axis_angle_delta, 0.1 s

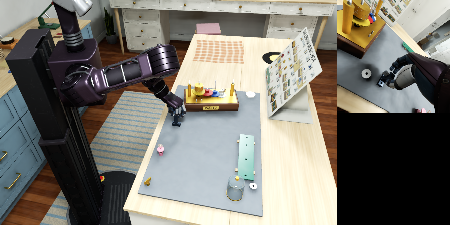R 415 -51 950, 0 0 -100, 94 -35 0, 25, tips 12 21 105, 20 59 105, 5 58 105, -8 34 56, -17 33 50. Base. Camera 346 -948 1704, 3 77 -64, 100 -8 -5

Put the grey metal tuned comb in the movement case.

position: -0.1 0.0 -0.7; rotation: 0.53 -0.84 0.11 0.1; thumb: 0.0 0.0 0.0; index: 0.0 0.0 0.0; middle: 0.0 -0.1 0.0; ring: 0.0 0.0 0.0; little: 0.0 0.0 0.0
base: 0.0 0.0 0.0
